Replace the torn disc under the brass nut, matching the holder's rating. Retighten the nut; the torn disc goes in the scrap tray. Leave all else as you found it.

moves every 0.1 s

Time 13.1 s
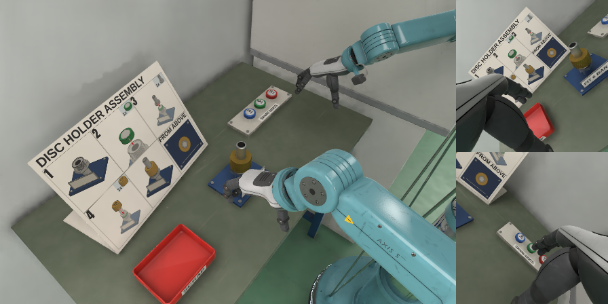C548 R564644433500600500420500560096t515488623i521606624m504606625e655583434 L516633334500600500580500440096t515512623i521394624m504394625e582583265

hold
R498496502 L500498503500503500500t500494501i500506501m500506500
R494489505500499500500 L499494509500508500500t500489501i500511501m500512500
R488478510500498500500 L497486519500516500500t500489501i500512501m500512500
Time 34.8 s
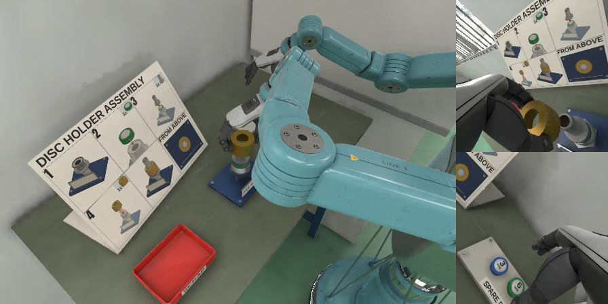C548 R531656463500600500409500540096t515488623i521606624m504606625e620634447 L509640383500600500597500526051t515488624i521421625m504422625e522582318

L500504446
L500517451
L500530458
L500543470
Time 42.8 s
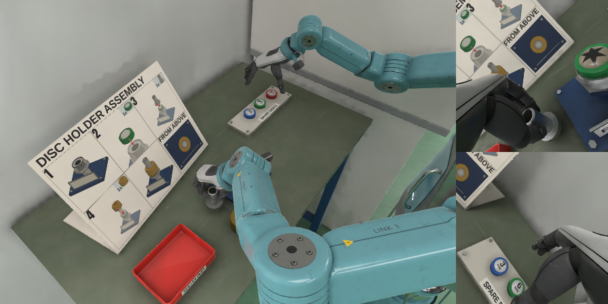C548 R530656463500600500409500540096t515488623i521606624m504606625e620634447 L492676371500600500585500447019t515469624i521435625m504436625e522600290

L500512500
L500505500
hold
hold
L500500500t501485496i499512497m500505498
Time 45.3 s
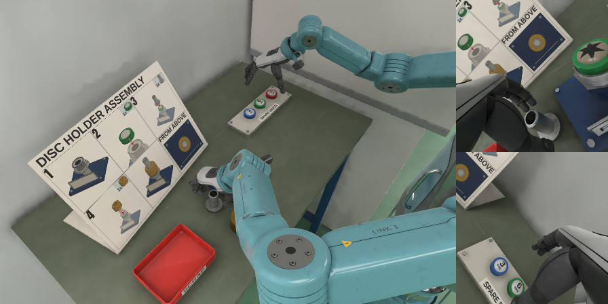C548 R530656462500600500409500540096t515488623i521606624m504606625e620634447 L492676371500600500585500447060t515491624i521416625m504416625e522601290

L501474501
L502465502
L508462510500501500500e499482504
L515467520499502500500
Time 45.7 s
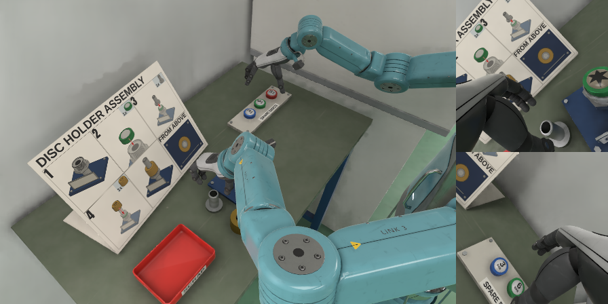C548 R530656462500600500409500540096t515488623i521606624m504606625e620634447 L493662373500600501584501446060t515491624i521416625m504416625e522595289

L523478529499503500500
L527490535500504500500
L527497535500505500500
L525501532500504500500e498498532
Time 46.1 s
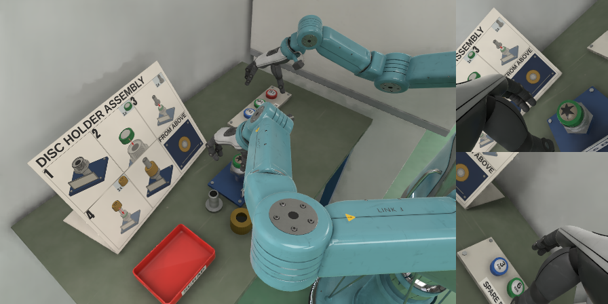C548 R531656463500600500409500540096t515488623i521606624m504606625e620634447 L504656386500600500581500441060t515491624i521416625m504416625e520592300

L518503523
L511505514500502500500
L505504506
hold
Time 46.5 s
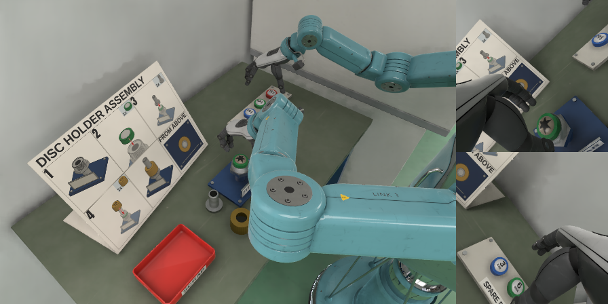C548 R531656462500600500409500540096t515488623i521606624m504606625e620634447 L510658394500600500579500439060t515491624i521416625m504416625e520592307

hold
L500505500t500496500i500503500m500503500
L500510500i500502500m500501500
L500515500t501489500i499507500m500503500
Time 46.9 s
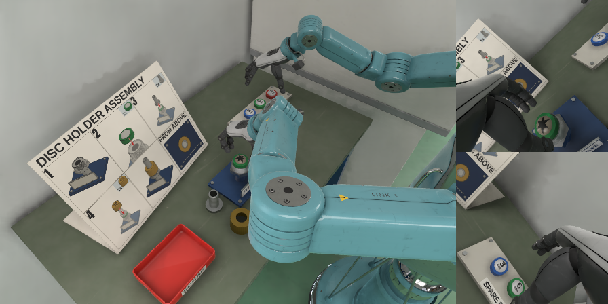C548 R531656462500600500409500540096t515488623i521606624m504606625e620634447 L510659394500600500579500439057t515489624i521417625m504417625e520594307

L500516500t500499500i500501500m501500500
L500512500t500492500i500506500m500504500
L500507500t499502500i501500500m500502500
L500503500i500499500
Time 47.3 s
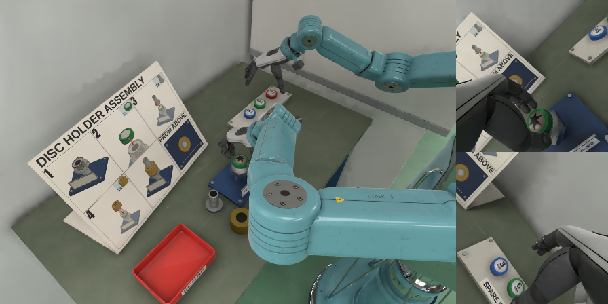C548 R530656462500600500409500540096t515488623i521606624m504606625e620634447 L510665394500600500579500439045t515482624i521422625m504420625e520597308

Lt500504500i500498500
hold
hold
Lt500494500i500506500m500505500
Lt500489500i500511500m500511500
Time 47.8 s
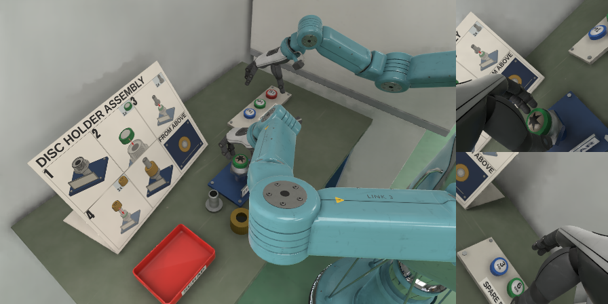C548 R531656462500600500409500540096t515488623i521606624m504606625e620634447 L510665394500600500579500439048t515485624i521422625m504421625e520597308

Lt500497500i500502500m500501500
Lt501491498i500505499m500502499
Lt501484497i499509498m500503499
Lt501481495i499512497m500506498
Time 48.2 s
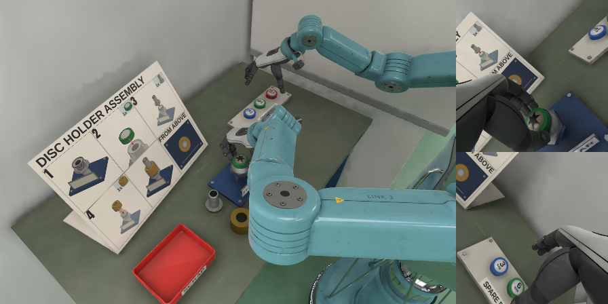C548 R531656462500600500409500540096t515488623i521606624m504606625e620634447 L510665394500600500579500439037t515479624i521427625m504426625e520597308

L499500501t501482496m500505499
Lt501481496i500513498m500506499
hold
hold
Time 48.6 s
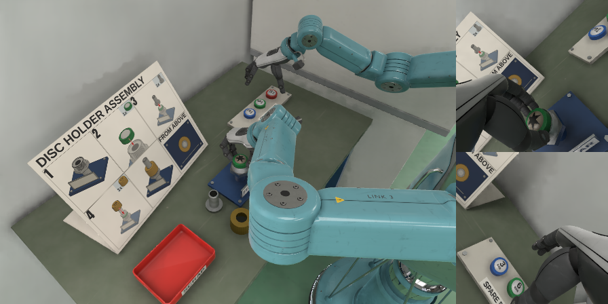C548 R531656462500600500409500540096t515488623i521606624m504606625e620634447 L510665394500600500579500439035t515478624i522428625m504428625e520597308

L499496500t502480495i499512497
L499489500
L495484491500497500500
L487483476500493500500e500488478
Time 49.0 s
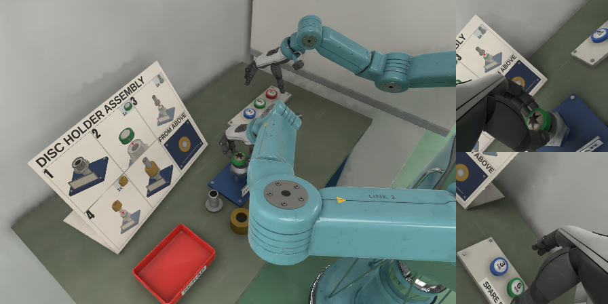C548 R530656463500600500409500540096t515488623i521606624m504606625e620634447 L509661392500600500580500440035t515478624i521428625m503428625e520595306

L480486464500491499500e502490469
L476493458500489499500e504496464
L474498455500488500500e506499463
L474501454500488500500e507501465
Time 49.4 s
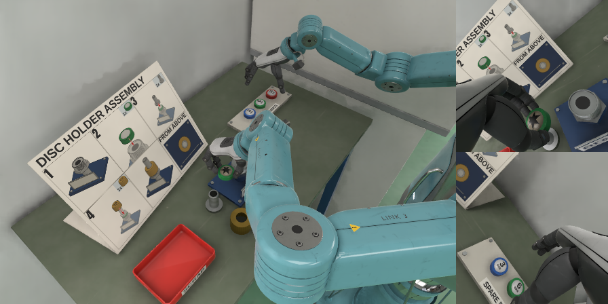C548 R531656462500600500409500540096t515488623i521606624m504606625e620634447 L499657375500600500589500454035t515478624i521428625m503428625e522592292

L473500455500488500500e508501468
L474501455499487500500e509502470
L474500455499487500500e511502470
L474500454500488500500e512502472
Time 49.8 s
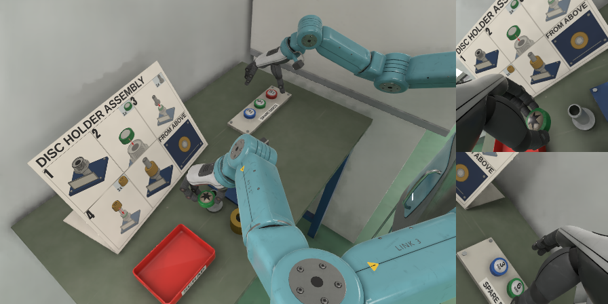C548 R530656463500600500409500540096t515488623i521606624m504606625e620634447 L487657356500600500596500471035t515478624i521428625m503428625e526593278

L474503454500488500500e512502474
L474507455499488500500e511503478
L475513459499489501500e509506484
L478521463500490501500e506507490
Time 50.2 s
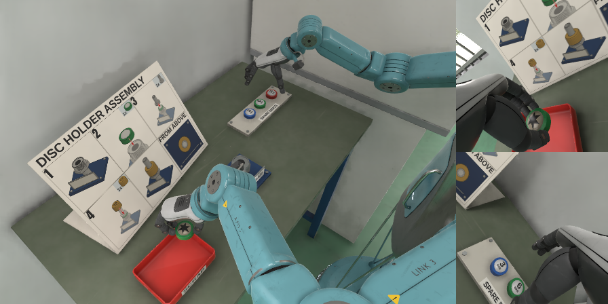C548 R530656463500600500409500540096t515488623i521606624m504606625e620634447 L476660337500600500599500488035t515478624i521428625m503428625e530595268

L485524473500492500500e503506495
L492521487e500505500
L498514496
L500507499
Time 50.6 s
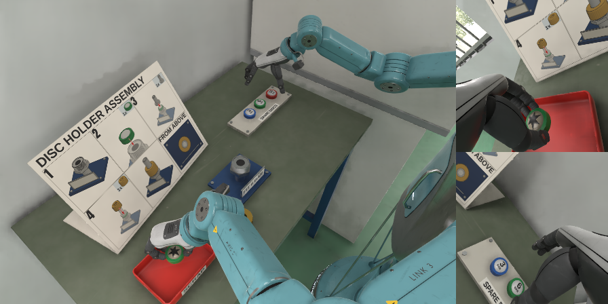C548 R530656463500600500409500540096t515488623i521606624m504606625e620634447 L472669329500600500600500495035t515478624i521428625m503428625e531597267

hold
hold
L500508501
L501517501
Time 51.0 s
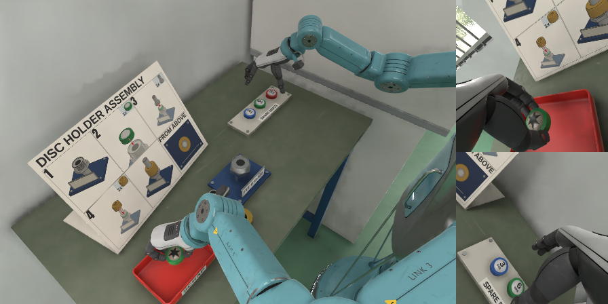C548 R531656463500600500409500540096t515488623i521606624m504606625e620634447 L472671329500600500600500495035t515478624i521428625m503428625e531597268

L501526500
L500529500
L500523500
L500513500
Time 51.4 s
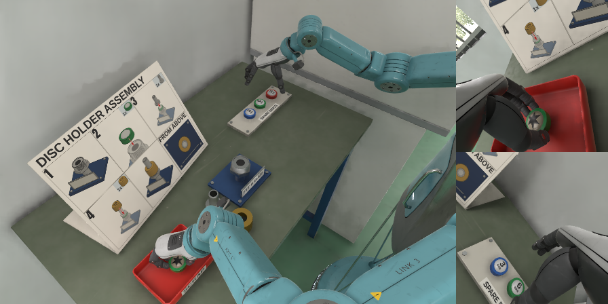C548 R530656462500600500409500540096t515488623i521606624m504606625e620634447 L472681329500600500600500495035t515478624i521428625m503428625e529601271

L500505500
L500502500
hold
hold
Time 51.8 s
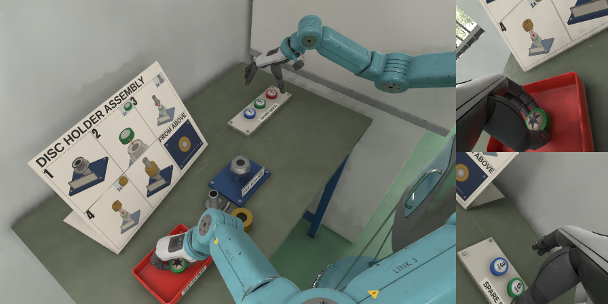C548 R530656462500600500409500540096t515488623i521606624m504606625e620634447 L472683329500600500600500495035t515478624i521428625m503428625e529602271

R499500506500503500500t500502501i500498501m500497500 L500499500t501485497i499509498m501504499
R498502513500507500500t500508501i500492501m500492500 Lt500495499i500503499m500501499
R497511521500511500500t500511501i500489501m500488500 L500498500t500501500i500499500m500499500
R496522526500513500500t500512500i500487500m500488500 L500497500t500501500i500499500m500499500
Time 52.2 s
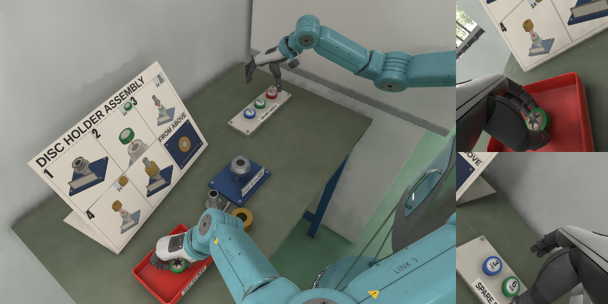C548 R530658468500600500413500549087t515496624i521597626m504599625e619633447 L472683329500600500600500495037t515479624i522427625m503427625e529601271

R497533520500510500500t500512500i500489500m500488500 L500490500t500502500i500498500m500498500
R499538510501505500500t500503500i500499500m500499500 L500482500t500502500i500498500m500498500
R500533503501502500500t500513500i500492500m500495500 L500467500t500506500i500495500m500495500
R500521500t500505500i500496500m500496500 L501455502500501500500t500510500i500491500m500490500e505485490
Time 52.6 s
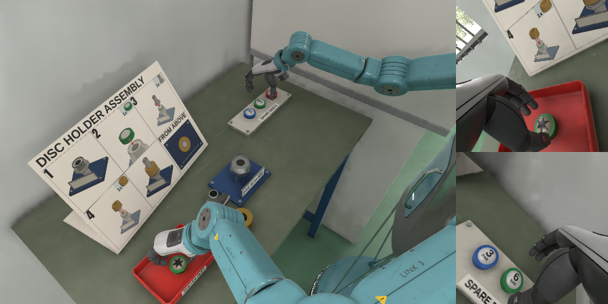C548 R529672473501600500418500557068t515506624i521588626m504590625e619635445 L472675329500600500600500495043t515482624i522424625m503424625e530599268

R500510499t500503500 L507452511500505500500m500492500e503484494
Rt500505500i500497500 L513457522500510500500m501495500
Rt500499500i500499500m500498500 L519470531500515500500
Ri500501500 L523483536500518499500
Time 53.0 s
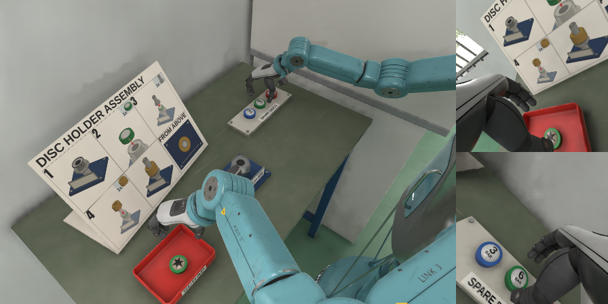C548 R529675473500600500418500557057t515512624i521583626m504586625e619637444 L476658336499600500599501485059t514490624i522416625m504416625e531594267

Ri500501500 L519493531500515499500
L512498521500510500500
L506501510500505500500
hold
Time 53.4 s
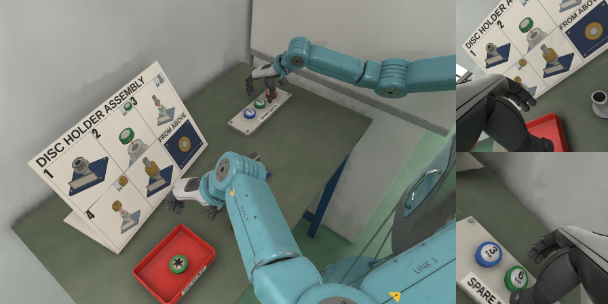C548 R529675473500600500418500557059t515510624i521584626m504584625e619637444 L483655347500600500594500466059t515490624i522416625m504416625e529593270

hold
L500500500
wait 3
R500499500
hold
hold
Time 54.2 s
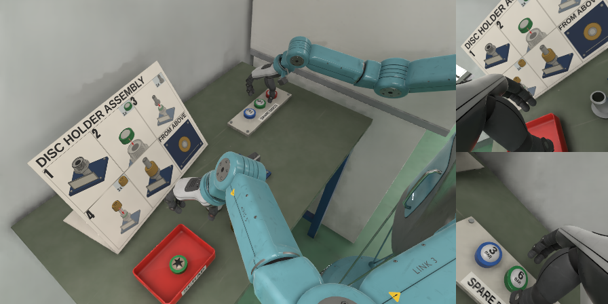C548 R529674473500600500418500557059t515510624i521584626m504584625e620637444 L483655347500600500594500466059t515490624i522416625m504416625e529593270

hold
R500505501t500505500i500496500m500495500
R500511501
R500515500t500501500i500500499m500499500
